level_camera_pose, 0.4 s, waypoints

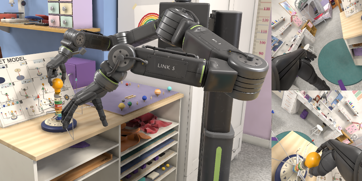R -320 330 1273, 0 100 0, -76 -1 -65, 27, tips 9 11 105, 15 64 105, 5 38 59, -8 35 52, -18 34 48. L -124 309 777, 0 100 0, 100 0 3, 81, tips 13 10 103, 18 -89 104, 3 -90 105, -11 -90 102, -24 -88 86. Base. Camera 525, 1 27 96, 100 -2 0
R420583568500600500424499435027t500500500i500500500m500500500r500500500l500500500 L469577444500600500600500503081t500500500i500500500m500500500r500500500l500500500 B500500500

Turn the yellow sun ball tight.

R420583568500600500424500435035t502495500i499505500
